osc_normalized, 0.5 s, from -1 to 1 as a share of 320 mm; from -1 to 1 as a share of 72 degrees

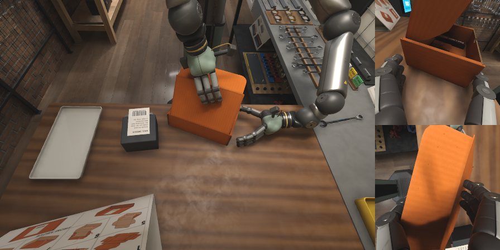R 497 -17 184, 3 37 -93, 100 -3 2, 93, tips 0 -56 145, 23 56 146, 0 54 147, -23 54 146. L 553 104 38, -5 -96 -28, -100 5 2, 126, tips 0 81 142, 23 -74 146, 0 -75 146, -23 -75 146. Base. Camera 904 -104 612, -52 2 -86, 0 100 2

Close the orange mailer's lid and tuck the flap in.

[0.013, 0.013, -0.088, 0.000, 0.023, 0.028, -0.27, 0.000, 0.003, -0.001, 0.000, -0.012, 0.000, 0.000, 0.000, 0.000, 0.000, 0.000, 0.000, 0.034, -0.017, 0.004, 0.001, -0.013, 0.043, -1.00, 0.000, -0.018, 0.006, 0.000, 0.000, 0.000, 0.000, 0.000, 0.000, 0.000, 0.000, 0.000, 0.000, 0.000, 0.000]
